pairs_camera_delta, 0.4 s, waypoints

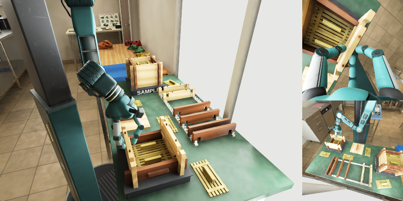R -87 137 603, 7 96 27, -96 14 -24, 26, tips 0 -27 152, 16 9 152, -16 9 152. Base. Camera 562, -2 -86 -50

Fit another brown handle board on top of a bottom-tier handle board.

position x=+57 y=-49 z=-7 rotation rx=+6.2 ry=-2.6 rz=-2.4 thumb thumb_x=+0 thumb_y=+0 thumb_z=+0 index index_x=+0 index_y=-1 index_z=+0 middle middle_x=+0 middle_y=+0 middle_z=-1 | base forward=+0 left=+0 turn_left=+0.0
